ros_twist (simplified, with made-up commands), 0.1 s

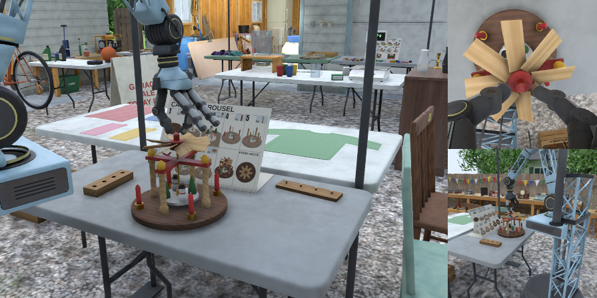R 551 0 265, 1 -9 -100, 21 -97 10, 32, tips 0 -29 175, 30 124 158, 0 26 178, -30 122 159. Base. Camera -179 -978 578, 65 69 -30, 72 -69 -1

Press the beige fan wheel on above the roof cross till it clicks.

twist: {linear: {x: 0.002, y: -0.005, z: 0.162}, angular: {x: 0.00, y: 0.00, z: -0.04}}
gripper: {position: 0.032}
thumb: {thumb_x: 0.000, thumb_y: 0.000, thumb_z: 0.000}
index: {index_x: 0.000, index_y: 0.012, index_z: -0.014}
middle: {middle_x: 0.000, middle_y: 0.000, middle_z: 0.000}
ring: {ring_x: 0.000, ring_y: 0.000, ring_z: 0.000}
cmd_vel: {linear: {x: 0.000, y: 0.000}, angular: {z: 0.00}}
